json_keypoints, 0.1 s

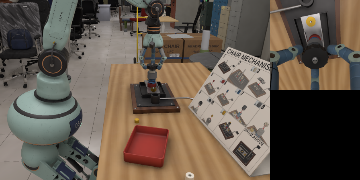R 382 120 996, -1 1 -100, -88 48 1, 55, tips 0 -36 147, 31 18 147, -30 17 147. Base. Camera 454 -907 1304, -14 91 -39, 99 15 0
{"arm": {"points": [382.9, 119.3, 1115.9, 415.1, 102.2, 995.6, 349.4, 138.1, 996.2], "thumb": [0.0, -35.8, 146.6], "index": [31.0, 18.3, 146.9], "middle": [-29.9, 17.3, 146.7]}, "base": [0.0, 0.0, 0.000]}

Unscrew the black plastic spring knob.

{"arm": {"points": [382.4, 119.1, 1115.9, 403.2, 85.8, 995.5, 361.4, 154.5, 996.2], "thumb": [0.0, -38.4, 146.5], "index": [32.5, 19.1, 146.9], "middle": [-32.9, 19.3, 146.7]}}
